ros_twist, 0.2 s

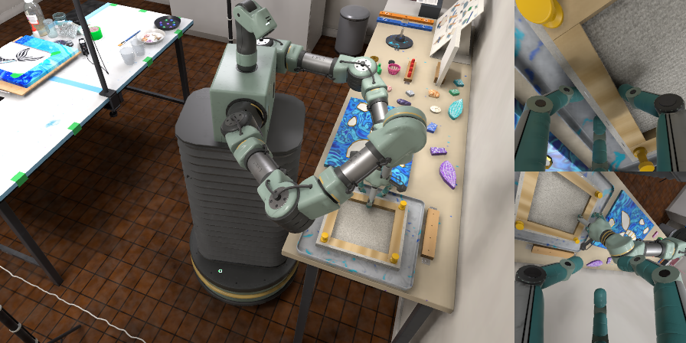R 438 -326 371, 11 56 -82, 17 80 57, 50, tips 0 -33 147, 28 16 147, -29 16 147. L 473 -166 21, -1 -6 -100, -20 -98 6, 46, tips 0 34 147, 24 -16 147, -25 -16 147. Base. Camera 213 -1077 1074, -10 68 -73, 99 14 0

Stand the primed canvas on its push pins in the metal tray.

right_twist: {linear: {x: 0.000, y: 0.000, z: 0.000}, angular: {x: 0.00, y: 0.00, z: 0.00}}
right_gripper: {position: 0.050}
right_thumb: {thumb_x: 0.000, thumb_y: 0.000, thumb_z: 0.000}
right_index: {index_x: 0.000, index_y: 0.000, index_z: 0.000}
right_middle: {middle_x: 0.000, middle_y: 0.000, middle_z: 0.000}
left_twist: {linear: {x: 0.001, y: -0.002, z: -0.004}, angular: {x: 0.00, y: 0.00, z: 0.00}}
left_gripper: {position: 0.011}
left_thumb: {thumb_x: 0.000, thumb_y: -0.094, thumb_z: -0.041}
left_index: {index_x: -0.075, index_y: 0.049, index_z: -0.048}
left_middle: {middle_x: 0.078, middle_y: 0.048, middle_z: -0.048}
cmd_vel: {linear: {x: 0.000, y: 0.000}, angular: {z: 0.00}}
